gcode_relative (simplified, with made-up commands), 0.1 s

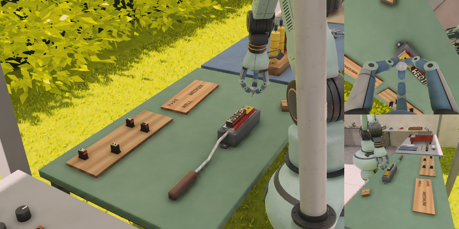R 280 -328 139, 6 -7 -100, -29 95 -9, 20, tips 0 -18 145, 16 9 145, -16 9 145. Base. Camera -230 879 745, 52 -71 -48, -82 -56 -5

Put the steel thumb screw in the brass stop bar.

G91 G1 X2.1 Y3.1 Z-9.0 A0.7 B0.7 C1.2 S5.1
